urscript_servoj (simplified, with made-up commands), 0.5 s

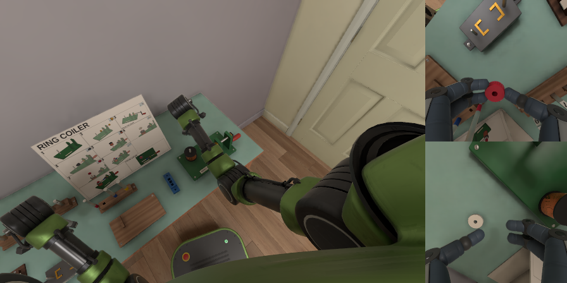R joints -18 25 84 -26 -78 -141, 648 -87 68, 0 0 -100, -92 39 0, 33, tips 0 -26 130, 12 23 131, -12 24 131. L joints 34 -8 130 -20 -88 -156, 348 447 87, -5 0 -100, 45 89 -3, 21, tips 0 19 129, 12 -19 131, -12 -19 130. Torso joints 600. Base. Camera 99 -21 792, 51 -17 -84, -32 -95 0
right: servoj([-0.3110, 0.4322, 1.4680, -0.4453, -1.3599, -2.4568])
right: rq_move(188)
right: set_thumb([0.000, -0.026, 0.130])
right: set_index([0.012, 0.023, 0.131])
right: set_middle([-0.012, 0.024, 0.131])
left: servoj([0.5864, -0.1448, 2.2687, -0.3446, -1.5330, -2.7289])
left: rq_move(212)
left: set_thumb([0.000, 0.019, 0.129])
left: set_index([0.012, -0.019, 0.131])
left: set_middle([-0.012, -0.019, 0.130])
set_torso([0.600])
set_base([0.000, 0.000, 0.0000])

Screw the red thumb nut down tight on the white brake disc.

right: servoj([-0.2741, 0.5674, 1.2125, -0.5016, -1.2816, -2.3290])
right: rq_move(161)
right: set_thumb([0.000, -0.032, 0.130])
right: set_index([0.012, 0.032, 0.131])
right: set_middle([-0.012, 0.031, 0.131])
left: servoj([0.5876, -0.1460, 2.2706, -0.3436, -1.5327, -2.7297])
left: rq_move(243)
left: set_thumb([0.000, 0.013, 0.126])
left: set_index([0.012, -0.013, 0.128])
left: set_middle([-0.012, -0.012, 0.128])
set_base([0.000, 0.000, 0.0002])
